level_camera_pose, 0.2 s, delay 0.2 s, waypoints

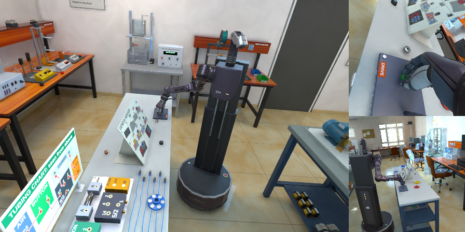R -39 842 1459, 1 100 3, -52 3 -85, 13, tips 10 30 105, 19 56 105, 2 55 104, -8 34 56, -18 33 50. Base. Camera 868, 4 51 86, 100 -9 0
R490710615501600503448503415013t500500500i500500500m500500500r500500500l500500500 B500500500

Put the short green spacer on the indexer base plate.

R490711615501600503448503415000t500508497i500497499m500495498 B500500501
